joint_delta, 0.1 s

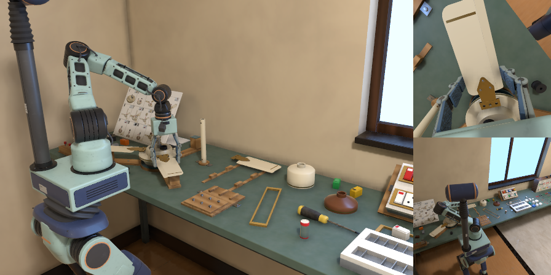R joints -68 57 -81 132 69 62 64, 378 24 76, 1 0 -100, -86 50 -1, 84. Torso joints 320. Base. Camera -651 -1167 689, 69 65 -31, 67 -74 -3

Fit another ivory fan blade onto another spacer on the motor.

R500500500500500500500512
